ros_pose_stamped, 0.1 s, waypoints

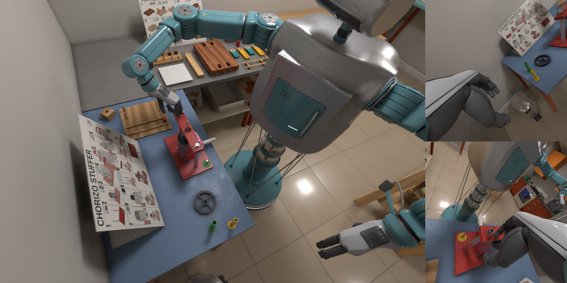R 441 -342 213, 0 0 -100, -47 88 0, 28, tips 15 17 124, 15 76 125, 6 43 74. L 450 332 301, 0 0 -100, -91 42 0, 52, tips 15 -13 124, 21 -80 125, 4 -80 125. Base. Camera 754 120 840, -45 -33 -83, -70 71 10
right_pose: {position: {x: 0.4410, y: -0.3418, z: 0.2132}, orientation: {x: -0.243, y: 0.970, z: 0.001, w: 0.001}}
right_gripper: {position: 0.0276}
right_thumb: {thumb_x: 0.0147, thumb_y: 0.0172, thumb_z: 0.1243}
right_index: {index_x: 0.0149, index_y: 0.0763, index_z: 0.1253}
right_middle: {middle_x: 0.0064, middle_y: 0.0432, middle_z: 0.0742}
left_pose: {position: {x: 0.4496, y: 0.3322, z: 0.3012}, orientation: {x: 0.539, y: -0.842, z: -0.001, w: 0.000}}
left_gripper: {position: 0.0523}
left_thumb: {thumb_x: 0.0152, thumb_y: -0.0131, thumb_z: 0.1241}
left_index: {index_x: 0.0211, index_y: -0.0804, index_z: 0.1252}
left_middle: {middle_x: 0.0038, middle_y: -0.0805, middle_z: 0.1252}
base: {forward: 0.0000, left: 0.0000, turn_left: 0.000}

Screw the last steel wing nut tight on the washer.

right_pose: {position: {x: 0.4427, y: -0.3487, z: 0.2132}, orientation: {x: -0.243, y: 0.970, z: 0.003, w: -0.003}}
right_gripper: {position: 0.0272}
right_thumb: {thumb_x: 0.0148, thumb_y: 0.0170, thumb_z: 0.1243}
right_index: {index_x: 0.0148, index_y: 0.0770, index_z: 0.1253}
right_middle: {middle_x: 0.0064, middle_y: 0.0432, middle_z: 0.0744}
left_pose: {position: {x: 0.4494, y: 0.3318, z: 0.3010}, orientation: {x: 0.539, y: -0.842, z: -0.001, w: 0.000}}
left_gripper: {position: 0.0528}
left_thumb: {thumb_x: 0.0154, thumb_y: -0.0132, thumb_z: 0.1241}
left_index: {index_x: 0.0211, index_y: -0.0809, index_z: 0.1252}
left_middle: {middle_x: 0.0039, middle_y: -0.0812, middle_z: 0.1251}
base: {forward: 0.0000, left: -0.0005, turn_left: 0.000}
